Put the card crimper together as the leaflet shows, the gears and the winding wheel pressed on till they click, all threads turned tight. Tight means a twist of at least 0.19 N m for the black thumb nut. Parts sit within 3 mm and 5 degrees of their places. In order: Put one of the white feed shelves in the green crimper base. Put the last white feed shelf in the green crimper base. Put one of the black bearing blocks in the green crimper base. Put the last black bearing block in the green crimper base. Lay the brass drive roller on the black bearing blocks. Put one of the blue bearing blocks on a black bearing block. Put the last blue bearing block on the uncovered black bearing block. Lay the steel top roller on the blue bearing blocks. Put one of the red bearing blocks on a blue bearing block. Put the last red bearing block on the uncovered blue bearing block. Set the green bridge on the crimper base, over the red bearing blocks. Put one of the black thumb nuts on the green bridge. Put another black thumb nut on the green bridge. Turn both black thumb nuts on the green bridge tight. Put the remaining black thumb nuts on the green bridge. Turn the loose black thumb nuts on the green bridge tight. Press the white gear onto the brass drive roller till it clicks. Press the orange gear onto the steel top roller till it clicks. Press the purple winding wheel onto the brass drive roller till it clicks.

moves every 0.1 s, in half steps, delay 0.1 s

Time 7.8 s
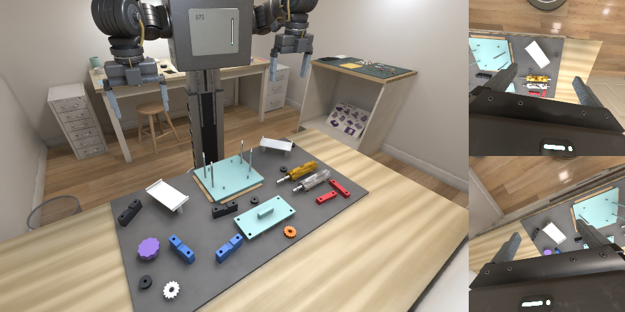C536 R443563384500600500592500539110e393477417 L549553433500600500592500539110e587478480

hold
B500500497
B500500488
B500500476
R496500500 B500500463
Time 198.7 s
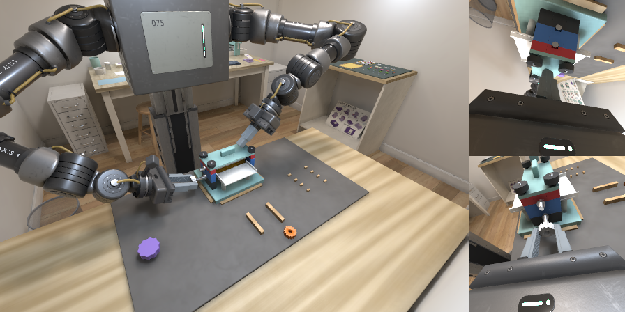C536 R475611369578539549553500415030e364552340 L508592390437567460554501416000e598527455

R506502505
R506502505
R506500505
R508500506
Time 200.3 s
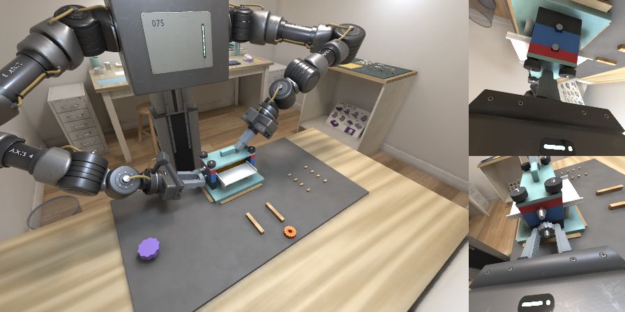C536 R480611372578539549553500415030e368554339 L506595388437566460554500416000e597530453

R509500505
R514502507
R519500512
R526500515
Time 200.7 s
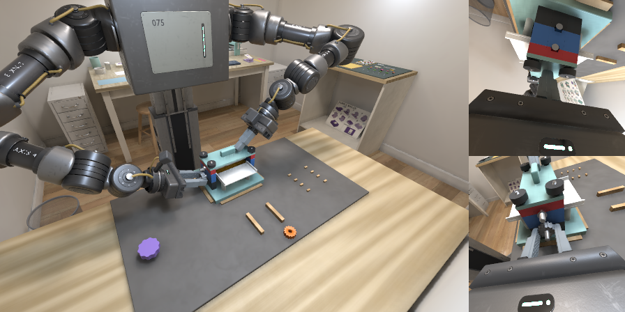C536 R481611373578539548553500415030e370554339 L506595388437566459554500416000e597530454

R526500515
hold
R515500510 L494518499
R506500505 L499508502
R498500499 L504496504
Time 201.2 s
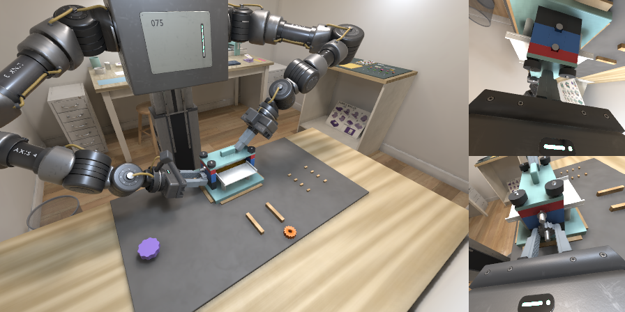C536 R481611373578540548552500415030e370554339 L506595388437566459554500416000e597530454

R491500495 L510488507
R489500495 L508486506
R491500495
hold
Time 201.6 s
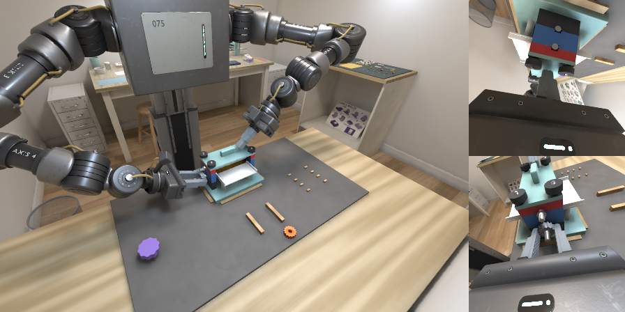C536 R481611372578539549553500415030e369554339 L508593389437567460554501416000e598529455

hold
L500500500
R498500499
R502500501
R504500502500498500514
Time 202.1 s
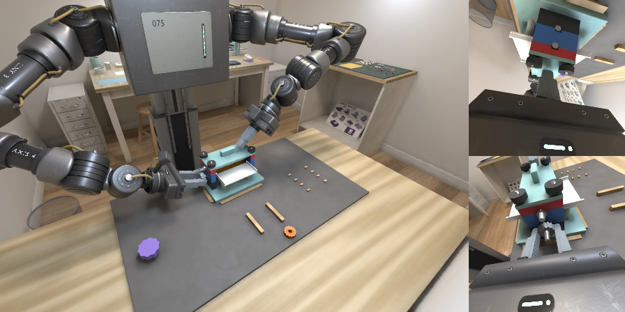C536 R481611372578539549553500415030e369554339 L508593390437567460554501416000e598528455

hold
R503500504
R503500504500500500500
R493498496 L500496500
